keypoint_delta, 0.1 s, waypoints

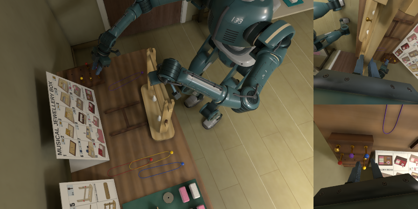R -350 992 696, -48 84 -26, 59 8 -81, 29. L 1 770 491, -15 90 41, -95 -3 -30, 14. Base. Camera 1097, -1 90 44, 100 2 0

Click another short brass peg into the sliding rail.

R464503492515509498511502495 L498515499517502502492501495 B500500500
